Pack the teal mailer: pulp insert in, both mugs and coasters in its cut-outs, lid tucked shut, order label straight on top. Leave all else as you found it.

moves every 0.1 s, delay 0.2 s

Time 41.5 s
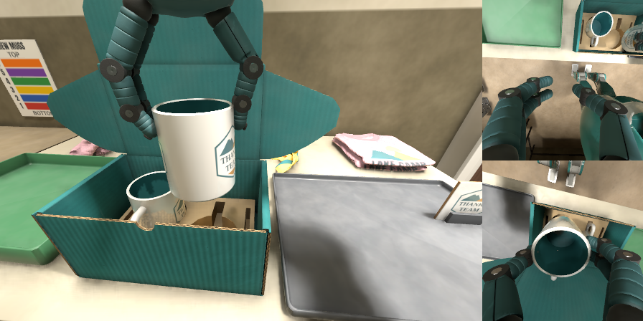C529 R487514299500600500402500482071t500453646i512541646m488541646e560463285 L426483280500600500600500490029t500524645i512477646m488477646e365448244 E506529

R501507503501499501500
R502515506502499502500
R502524505
R501531503
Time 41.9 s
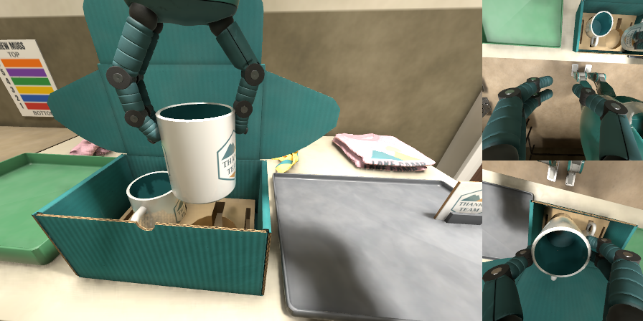C529 R488517300498600501402499481071t500453646i512541646m488541646e561466285 L426483280500600500600500490029t500524645i512477646m488477646e365448244 E506529

R500535501
R500535500
R500530500
R500525500
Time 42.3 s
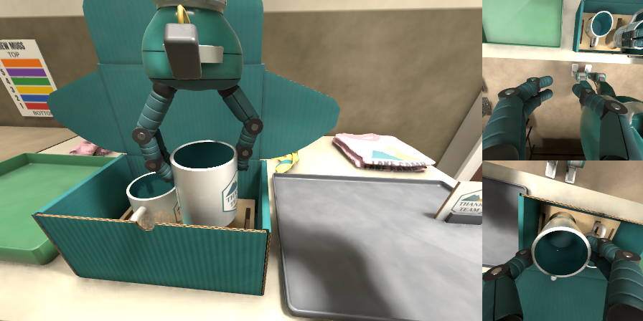C529 R488532301498600501402499481071t500453646i512541646m488541646e562474284 L426483280500600500600500490029t500524645i512477646m488477646e365448244 E506529

R500520500
R499516500
R500514500
R500514500
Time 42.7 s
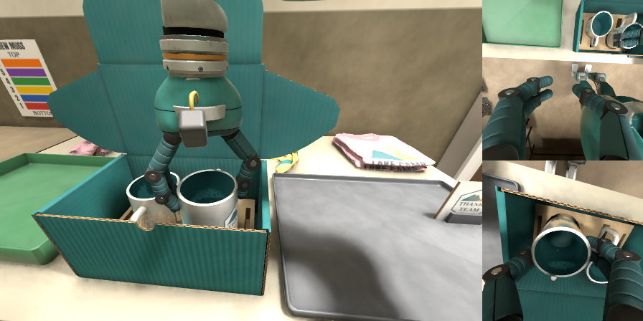C529 R488542301498600501402499481071t500453646i512541646m488541646e562480284 L426483280500600500600500490029t500524645i512477646m488477646e365448244 E506529

R501518501e501507499
R502520503t500522498i500481498m500481498e501508499
R503516506t500507500i500494500m500494500e502507499
Rt500499500i500501500m500501500
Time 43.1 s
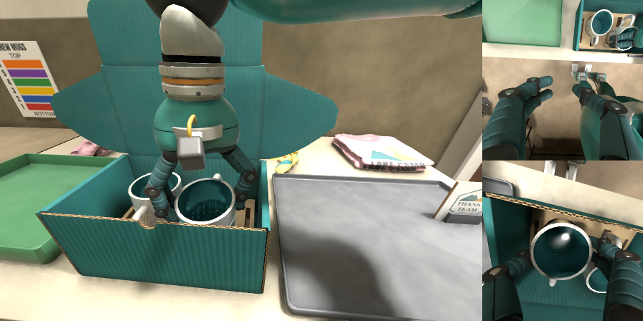C528 R488548301499600502402499481071t500453645i512541646m488540646e561482284 L426484280500600500600500490029t500524645i512477646m488477646e365448244 E506529

R501501499t500498500i500502500m500502500
R501500498500500500500t500497500i500503500m500504500
R500500499t500497500i500504500m500504500
Rt500496500i500507500m500508500
